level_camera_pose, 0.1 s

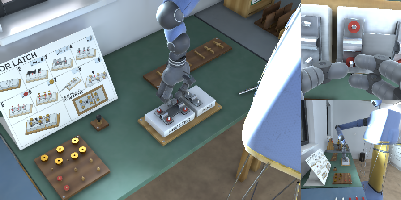R 98 1049 1055, 0 100 -1, -78 -1 -63, 4, tips 0 -16 160, 15 15 161, -15 8 158. Base. Camera 1111, 1 71 71, 100 -1 0
R524762514500600499422499437004t500500500i500500500m500500500 B500500500

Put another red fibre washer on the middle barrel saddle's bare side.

R524762514500600499422499438004t500498500i500501500
